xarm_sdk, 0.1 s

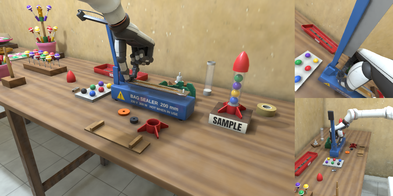R 653 -197 105, 0 -1 -100, 100 -5 0, 11, tips 21 42 177, 22 85 178, 10 64 99, -14 59 88, -30 58 80. Base. Camera 59 -600 344, 79 45 -42, 49 -87 0
arm.set_servo_cartesian([653.2, -197.4, 105.2, 179.9, 0.3, 87.1])
arm.set_gripper_position(67)
arm.move_thumb(21.3, 42.2, 176.5)
arm.move_index(22.1, 84.8, 178.3)
arm.move_middle(9.7, 63.6, 98.9)
arm.move_ring(-13.7, 59.1, 88.2)
arm.move_little(-30.3, 57.9, 79.7)
base.move(0.0, 0.0, 0.0)

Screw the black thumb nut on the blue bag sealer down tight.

arm.set_servo_cartesian([653.1, -196.2, 105.7, 180.0, 0.2, 87.1])
arm.set_gripper_position(101)
arm.move_thumb(21.1, 38.6, 176.6)
arm.move_index(22.8, 88.3, 178.3)
arm.move_middle(9.7, 63.5, 98.0)
arm.move_ring(-13.8, 59.1, 88.4)
arm.move_little(-29.8, 57.9, 79.7)
